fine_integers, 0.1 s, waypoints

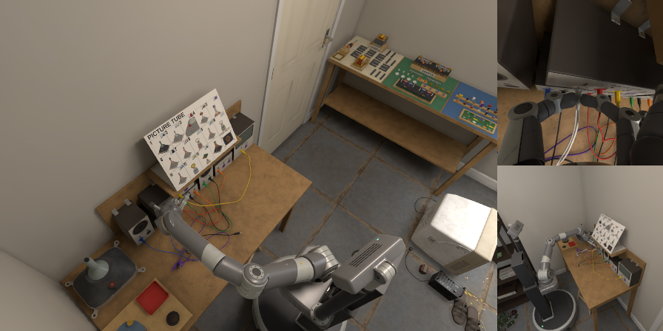R 786 268 135, 58 -30 -75, 0 -93 38, 4, tips 0 -17 159, 30 126 155, 0 10 161, -30 120 161. Camera 117 593 1460, 33 -49 -81, -77 -63 7
78639,26835,13547,26382,1688,8484,366,0,-1705,15878,3034,12620,15535,0,991,16074,-3034,12000,16125

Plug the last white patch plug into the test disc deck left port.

79138,26662,13490,26366,1661,8493,0,0,-131,14810,3034,12541,15553,0,-1500,14333,-3034,12059,16086
